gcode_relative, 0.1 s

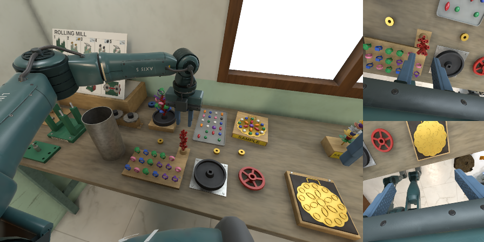R 377 -299 286, 0 0 -100, 0 -100 0, 110. L 516 128 175, -1 0 -100, 2 -100 0, 30. Base. Head 16 41. Camera 110 23 546, 72 20 -66, 27 -96 0

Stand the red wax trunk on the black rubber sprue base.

T2 G91 G1 X0.0 Y0.1 Z-9.0 A0.1 B-0.2 C0.0 S30.5
